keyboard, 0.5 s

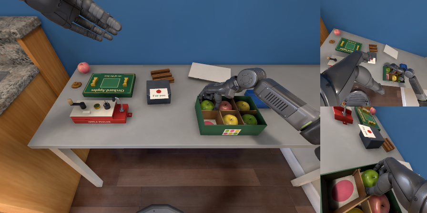R 219 511 464, -6 100 -6, -70 0 71, 39, tips 15 8 125, 15 80 125, 6 45 62, -10 43 56, -22 41 51. L -97 123 337, 81 59 3, 28 -35 -89, 96, tips 15 12 123, 21 -106 124, 4 -106 125, -13 -107 122, -28 -104 102. Base. Head 0 46. Camera 572, 0 75 66, 100 0 0

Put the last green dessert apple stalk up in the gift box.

R> f1 x1 thumb -1 -16 1 index -1 14 2
